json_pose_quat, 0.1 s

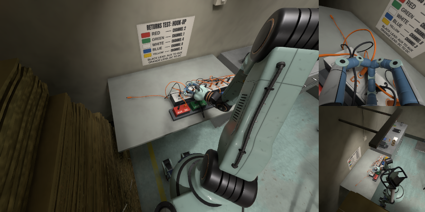R 438 -124 971, 85 42 -32, 44 -90 0, 0, tips 0 -10 133, 1 1 133, -8 4 132. Base. Camera 38 189 1503, 51 -17 -85, -31 -95 0
{"arm": {"position": [0.438, -0.124, 0.971], "rotation": [0.134, -0.790, -0.185, -0.570], "gripper": 0.000, "thumb": [0.000, -0.010, 0.133], "index": [0.001, 0.001, 0.133], "middle": [-0.008, 0.004, 0.132]}, "base": [0.000, 0.000, 0.000]}

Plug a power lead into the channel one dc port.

{"arm": {"position": [0.433, -0.125, 0.970], "rotation": [0.118, -0.801, -0.207, -0.549], "gripper": 0.015, "thumb": [0.000, 0.008, 0.118], "index": [-0.022, -0.012, 0.106], "middle": [0.015, -0.008, 0.110]}}
